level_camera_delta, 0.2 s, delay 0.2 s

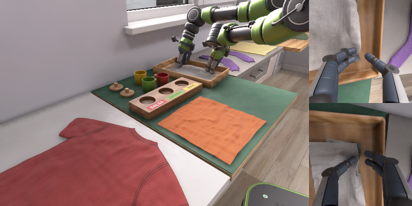R 141 346 1027, -4 93 37, 59 -28 75, 19, tips 0 -18 145, 12 17 147, -12 17 147. L 274 343 919, -5 90 43, 68 -28 68, 19, tips 0 19 145, 12 -17 147, -12 -18 147. Base. Camera 1173, -1 50 87, 100 3 0

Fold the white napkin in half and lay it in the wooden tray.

R509452496499500501501t500500500i500500500m500500500 L506452492499500501499t500500500i500500500m500500500 B500500500
